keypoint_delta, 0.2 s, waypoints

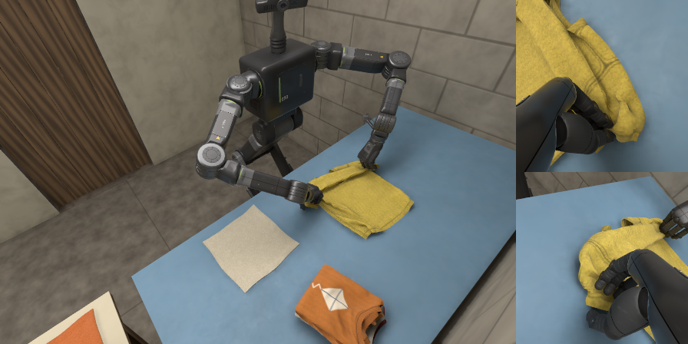R 115 895 735, 2 100 4, 57 -5 82, 29, tips 15 25 124, 21 69 125, 4 69 125, -13 69 122, -27 71 109. L 424 883 937, 41 90 16, 83 -44 34, 0, tips 14 -37 126, 20 -50 125, 4 -50 125, -12 -47 121, -28 -49 109. Base. Camera 1712, -6 69 72, 100 9 0

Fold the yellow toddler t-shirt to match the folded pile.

R500502500504500506496500494t500504500i500496500m500495500r500495500l500495500 L500500500t503478492i499510496m500504498r500500500l500500500 B500500500
